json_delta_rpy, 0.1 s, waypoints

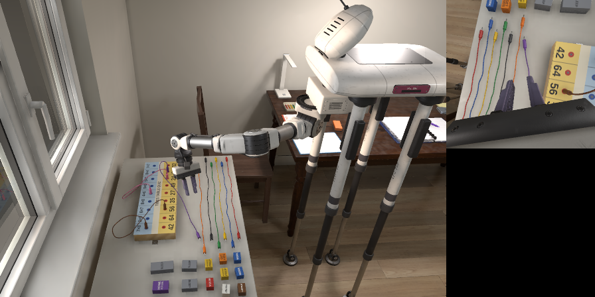R 755 128 898, -17 42 -89, 92 39 0, 25. Base. Camera 735 1275 1907, -8 -82 -56, -100 8 2

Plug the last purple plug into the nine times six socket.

{"arm": {"position": {"x": -17.8, "y": 108.8, "z": -57.2}, "rotation": {"roll": 18.3, "pitch": 7.9, "yaw": -18.2}}, "base": {"forward": 0.7, "left": -0.6, "turn_left": 0.1}}
